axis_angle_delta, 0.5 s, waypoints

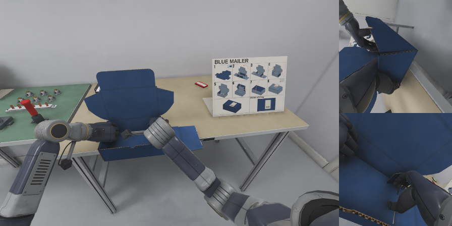R 546 -72 889, 21 -2 -98, 97 -15 21, 50, tips 15 14 124, 21 79 126, 4 79 126, -12 79 121, -27 81 109. L 599 126 884, 68 1 -73, 14 98 13, 9, tips 13 -35 124, 21 -63 125, 4 -56 125, -13 -56 121, -28 -57 110. Base. Camera 116 -21 1360, 76 -20 -62, -26 -97 0

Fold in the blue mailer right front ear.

right position: -2.9 -7.6 0.7; rotation: 0.73 0.67 0.11 9.7; gripper: 5.1; thumb: 0.0 0.0 0.0; index: 0.0 0.0 0.0; middle: 0.1 0.1 -0.1; little: 0.0 0.0 0.0
left position: 0.0 -0.1 -0.5; rotation: -0.28 -0.74 -0.62 0.8; gripper: 0.0; thumb: 0.1 -0.3 -0.1; index: 0.0 -0.2 0.0; middle: 0.0 0.1 0.0; ring: 0.0 0.0 0.0; little: 0.0 0.0 0.0
base: 0.0 0.0 0.0
